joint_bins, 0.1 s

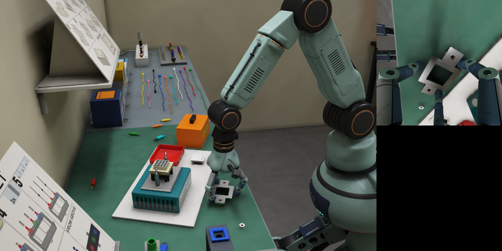R joints -12 12 120 -5 35 34, 380 78 818, 2 -1 -100, 95 -31 2, 76, tips 0 -43 146, 42 23 146, -42 23 147. Torso joints 151. Base. Camera 558 987 1469, -8 -90 -42, -99 11 -4

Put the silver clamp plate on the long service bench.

128 128 128 128 128 128 155 128 128 128 126 127 128 130 128 128 128 128 128 128
